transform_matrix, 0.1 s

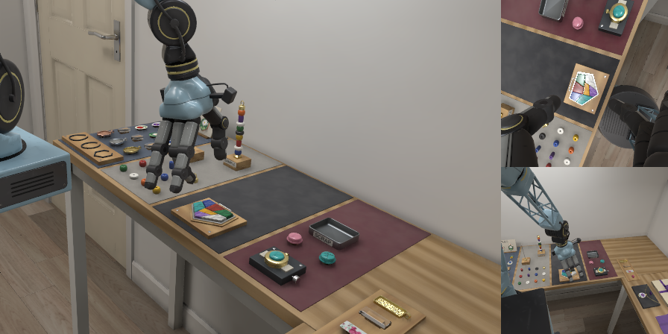R 361 -292 136, 18 -19 -96, -98 -14 -15, 80, tips 0 -52 176, 30 125 157, 0 51 178, -30 125 157. Base. Camera -342 -931 539, 74 55 -39, 63 -77 9
matrix: 0.108 -0.978 0.181 0.361 -0.971 -0.143 -0.194 -0.292 0.215 -0.154 -0.964 0.136; gripper: 0.080; thumb: 0.000 -0.052 0.176; index: 0.030 0.125 0.157; middle: 0.000 0.051 0.178; ring: -0.030 0.125 0.157
base: 0.000 0.000 0.000

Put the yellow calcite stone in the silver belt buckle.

matrix: 0.103 -0.974 0.204 0.361 -0.968 -0.145 -0.207 -0.291 0.231 -0.176 -0.957 0.141; thumb: 0.000 -0.054 0.176
